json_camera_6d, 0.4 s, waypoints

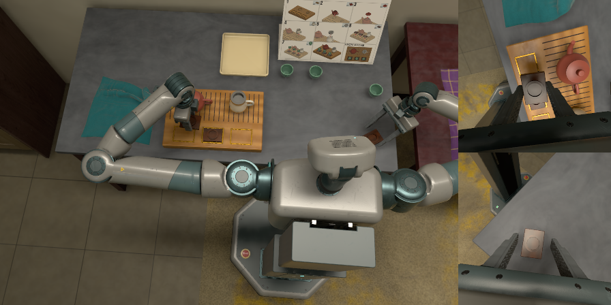R 564 -69 1504, -34 47 81, -46 -84 29, 75. L -144 -118 1436, 3 32 95, 15 -94 31, 53. Base. Camera 2264, -2 -32 -95
{"right": {"position": [0.564, -0.069, 1.504], "rotation": [-0.820, 0.275, -0.502, -0.460, -0.838, 0.293], "gripper": 0.075}, "left": {"position": [-0.144, -0.118, 1.436], "rotation": [-0.989, -0.129, 0.077, 0.147, -0.939, 0.312], "gripper": 0.053}, "base": [0.000, 0.000, 0.000]}

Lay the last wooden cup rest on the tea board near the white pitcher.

{"right": {"position": [0.565, -0.069, 1.505], "rotation": [-0.819, 0.275, -0.503, -0.461, -0.838, 0.293], "gripper": 0.075}, "left": {"position": [-0.179, -0.083, 1.503], "rotation": [-0.998, -0.047, 0.040, 0.057, -0.946, 0.320], "gripper": 0.040}, "base": [0.000, 0.000, 0.000]}
